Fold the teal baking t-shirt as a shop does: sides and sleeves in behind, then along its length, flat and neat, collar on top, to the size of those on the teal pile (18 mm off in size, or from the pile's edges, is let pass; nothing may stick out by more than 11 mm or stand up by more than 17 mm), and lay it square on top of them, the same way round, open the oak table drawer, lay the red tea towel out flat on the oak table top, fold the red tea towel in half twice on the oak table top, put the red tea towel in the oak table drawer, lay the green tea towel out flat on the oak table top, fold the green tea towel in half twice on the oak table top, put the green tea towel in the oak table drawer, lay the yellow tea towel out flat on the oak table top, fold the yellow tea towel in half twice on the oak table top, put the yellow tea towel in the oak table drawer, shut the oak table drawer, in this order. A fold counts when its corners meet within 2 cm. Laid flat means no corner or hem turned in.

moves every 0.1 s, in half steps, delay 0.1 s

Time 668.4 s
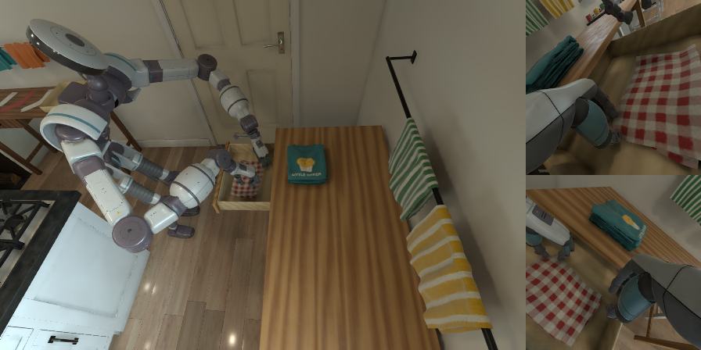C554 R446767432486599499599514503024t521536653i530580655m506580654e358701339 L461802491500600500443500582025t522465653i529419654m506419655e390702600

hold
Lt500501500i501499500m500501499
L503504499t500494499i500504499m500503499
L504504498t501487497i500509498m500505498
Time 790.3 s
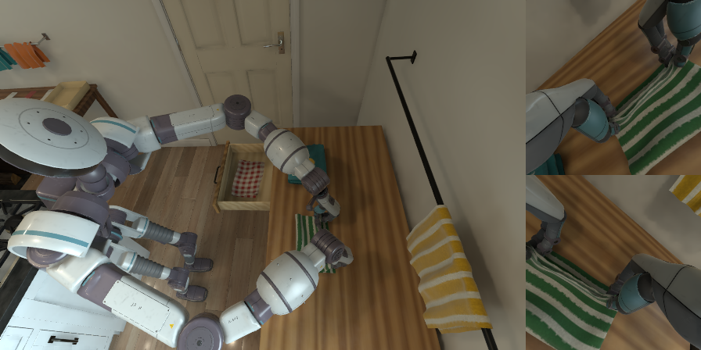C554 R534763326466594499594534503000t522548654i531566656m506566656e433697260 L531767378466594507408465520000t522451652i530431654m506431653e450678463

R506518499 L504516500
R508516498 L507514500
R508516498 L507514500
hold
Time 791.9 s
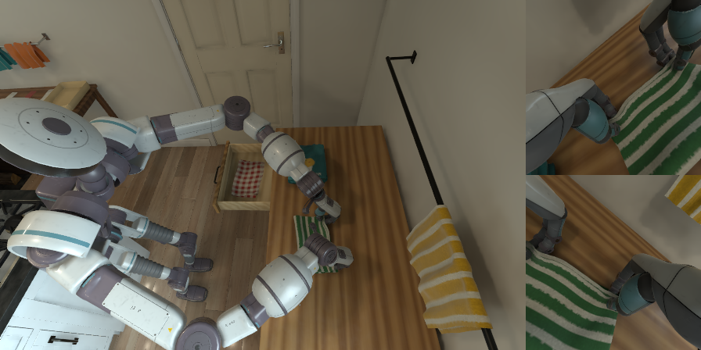C554 R538768326481598499598519503002t521547654i530569655m505569655e430702258 L534772377481598504404480520006t522455652i530428654m506428654e449681465

R504504500501500479500t500499499i500501499m501502500 L506502499496500481500t500503500i500498500m500498500
R507500500501500479500t500496499i500504499m500505500 L507502500496500481500t500505500i500495500m500495500
R506506502501500484500i500503500m500503500 L506506499496500483500t500501500i500499500m500499500
R509502501501500487500t500494500i500506501m499505500 L507502497496500488500t500504500i500496500m500496500
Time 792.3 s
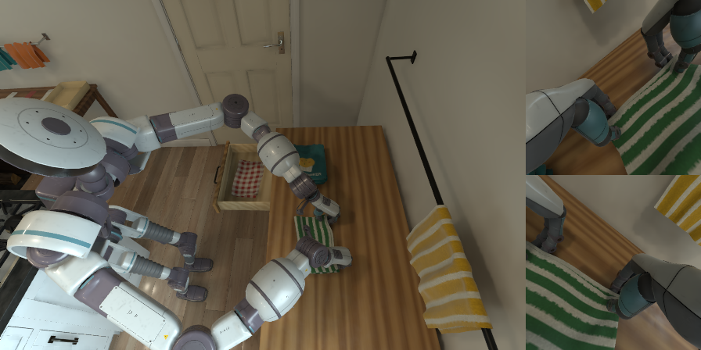C554 R540769326497600500600503503009t521543652i530573653m506574654e426704252 L536773377497600501402497521017t521461653i530423654m505423654e446683471

R506502502501500491500t500492501i500507501m500507500 L508500498498500492500t500506500i500494500m500494500
R503502499500500496500t500490501i500510501m500509501 Lt500509500i500491500m500490500
Rt500489500i500510500m500511500 L500500500t500510500i500490500m500490500
Rt500491500i500509500m500509500
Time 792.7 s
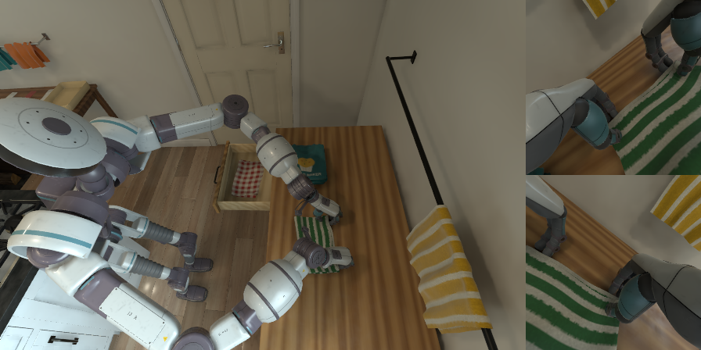C554 R541769326502600500600498503026t521535653i530582655m506582655e425705252 L537773377501600500402500521031t521468653i530416654m505416654e446683471

hold
hold
hold
hold
R500496500 L500496500
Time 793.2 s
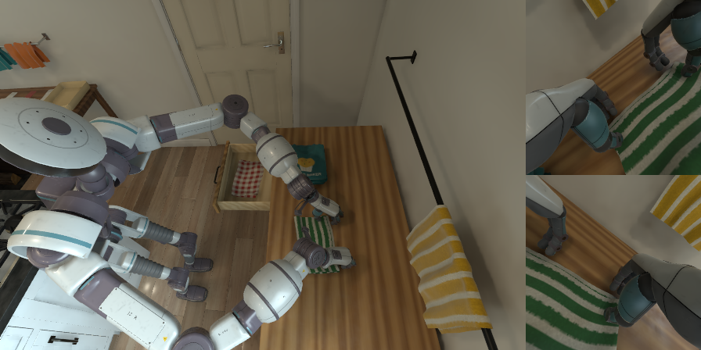C554 R541769326502600500600498503041t521527653i530589655m506589654e425705252 L537773377501600500402500521042t521473653i530411654m505411654e446683471

R500490500499500502500 L500492500i500501500m500501500
R500484500501500503500 L500486500501500503500
R497482501500500504500 L497482501t500499500
R496482500500500504500 L496482500500500504500
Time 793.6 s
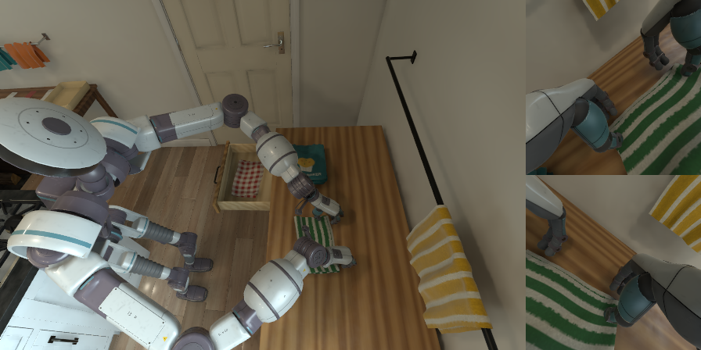C554 R541766326500600500600500503041t521527653i530589655m506589654e425704252 L537770377499600500402499521041t521473653i530412654m505412654e446682471

R497484501500500504500m500499500 L496484500501500506500
R497486501500500504500 L497486501
R494488501 L496488500501500503500
R488490500500500504500 L490490501501500506500
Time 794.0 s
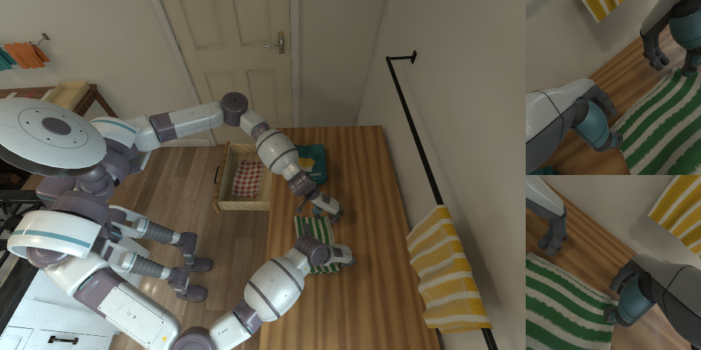C554 R540764327497600500600503503041t521527653i530589655m506588654e426703252 L536767377497600501402497521040t521472653i530412654m505412654e446680471

R484492499500500504500e501488491 L483490501501500506500
R476492501500500504500 L477490502
R468494501501500506500 L470492502500500504500e496486514
R461494501i500499500 L465490503501500506500
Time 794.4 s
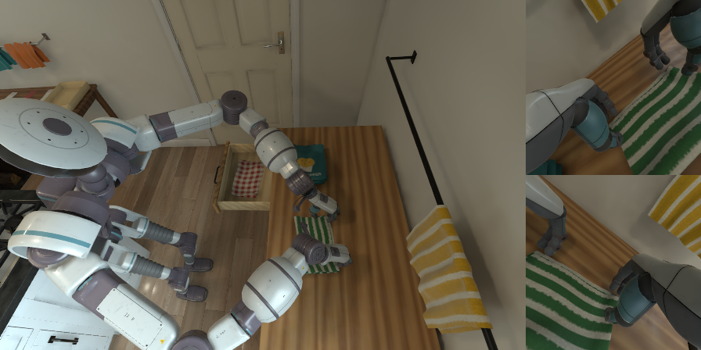C554 R536762327494600500600506503041t521527653i530589655m506588654e426701250 L532765377494600501402494521040t521472653i530412654m505412654e445679473

R455494500500500504500 L457492503501500506500
R450494501498500506500 L451494506501500506500
R444494502e481494474 L448494507
R437496502501500506500e478496472 L442496508501500506500
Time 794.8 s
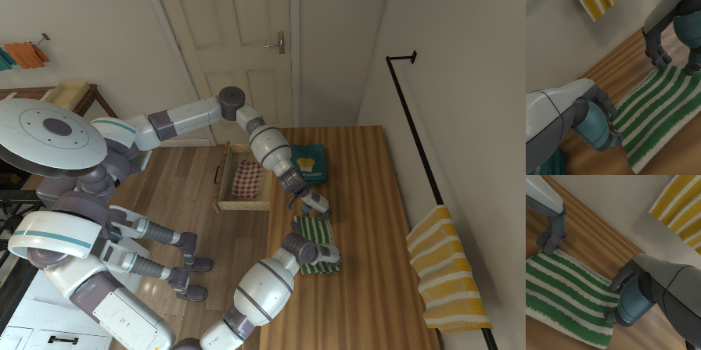C554 R524761327491600499600509503040t521527653i530588655m506588654e421701243 L521763378491600502403490521040t521472653i530412654m505412654e442677479

R435496501501500506500e478498472 L436496507
R438500500500500507500e479500474 L439498506501500506500
R442500501e481500478 L446500506
R456500502 L462498504
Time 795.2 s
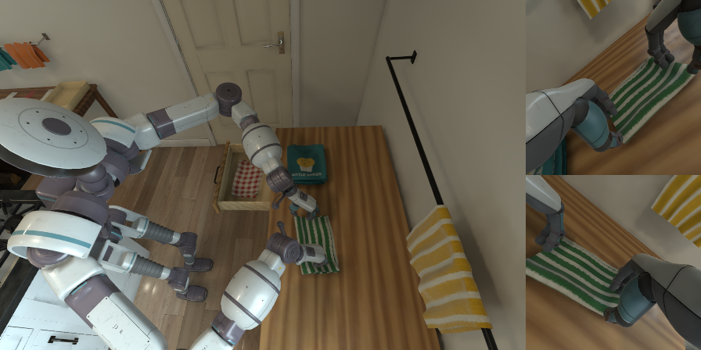C554 R512760327489599500599511503040t521527653i530588654m506588654e417701238 L509762380488599502403488521040t521472653i530412654m505412654e440676484

R468502501500500504500 L472502503501500503500
R486500500 L486500500
L496500500501500503500
L500500500
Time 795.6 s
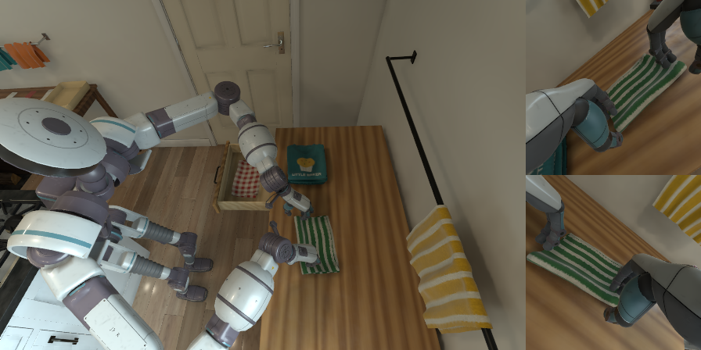C554 R506760327487599500599513503040t521527653i530588654m506588654e414701236 L504762380487599503403487520040t521472653i530412654m505412654e438676486

R500500500
hold
R500506500 L500504500
R502512501 L500512500
R503518499 L501520498
